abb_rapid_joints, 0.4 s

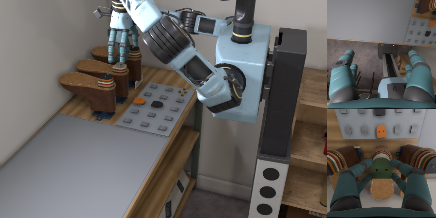R joints 75 39 -61 60 -110 101 111, 594 -329 217, 0 0 -100, 8 100 0, 36, tips 19 -26 131, 19 26 131, -19 30 131, -19 -30 131. L joints 149 33 -116 94 -42 99 -37, 404 139 484, 0 0 -100, 0 -100 0, 112, tips 19 66 131, 19 -66 131, -19 -66 131, -19 66 131. Torso joints 714. Base. Camera -43 1357 1088, 21 -82 -54, -97 -26 2
T_ROB_R: MoveAbsJ [75.3,38.8,-60.8,60.1,-109.9,100.9,111.1], vmax, fine, tool0;
T_ROB_R: g_MoveTo 36.0;
T_ROB_R: Set_thumb [19.0,-25.8,130.7];
T_ROB_R: Set_index [18.6,26.4,130.9];
T_ROB_R: Set_middle [-18.6,30.1,131.0];
T_ROB_R: Set_ring [-18.6,-29.6,130.8];
T_ROB_L: MoveAbsJ [149.4,33.0,-116.0,93.7,-42.2,98.7,-37.3], vmax, fine, tool0;
T_ROB_L: g_MoveTo 111.7;
T_ROB_L: Set_thumb [18.6,66.1,131.0];
T_ROB_L: Set_index [18.6,-66.1,131.0];
T_ROB_L: Set_middle [-18.6,-66.1,131.0];
T_ROB_L: Set_ring [-18.6,66.1,131.0];
Set_torso [713.6];
Set_base [0.0,0.0,0.0];

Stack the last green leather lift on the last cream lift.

T_ROB_R: MoveAbsJ [73.4,38.1,-61.6,58.6,-110.7,97.7,110.6], vmax, fine, tool0;
T_ROB_R: g_MoveTo 21.2;
T_ROB_R: Set_thumb [18.9,-18.0,129.1];
T_ROB_R: Set_index [18.6,13.7,128.0];
T_ROB_R: Set_middle [-18.6,16.7,128.4];
T_ROB_R: Set_ring [-18.6,-15.3,127.9];
Set_base [-0.1,0.2,0.0];
